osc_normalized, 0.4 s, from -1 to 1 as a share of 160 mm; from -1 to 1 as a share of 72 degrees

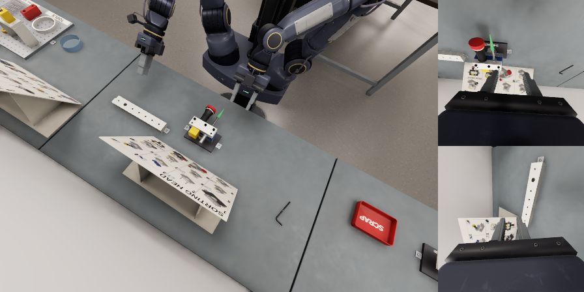R 494 -259 1063, 71 0 -70, -69 -18 -70, 24. L 404 103 1049, 54 0 -84, 0 100 0, 54. Base. Camera 838 204 1648, -37 -13 -92, -50 86 9

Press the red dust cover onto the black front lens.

done
